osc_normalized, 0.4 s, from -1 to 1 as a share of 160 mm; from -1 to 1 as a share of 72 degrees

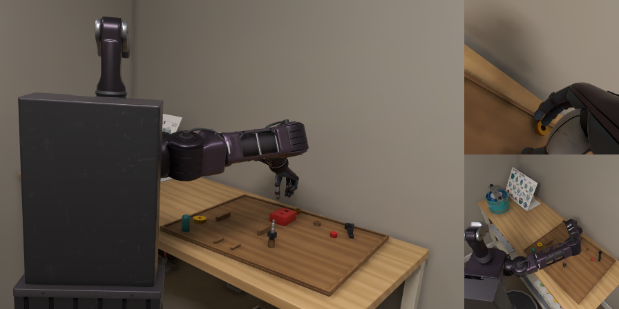R 539 -504 78, -1 1 -100, 60 -80 -1, 36, tips 13 15 104, 20 63 106, 6 64 105, -8 34 55, -17 33 50. Base. Camera -912 -175 547, 97 -9 -22, -8 -99 7

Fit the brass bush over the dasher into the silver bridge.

[0.019, -0.285, -0.132, 0.001, -0.003, -0.077, 0.11, 0.000, 0.000, 0.000, 0.000, 0.000, 0.000, 0.000, 0.000, 0.000, 0.000, 0.000, 0.000, 0.000, 0.000, 0.000, 0.000, 0.000, 0.000]
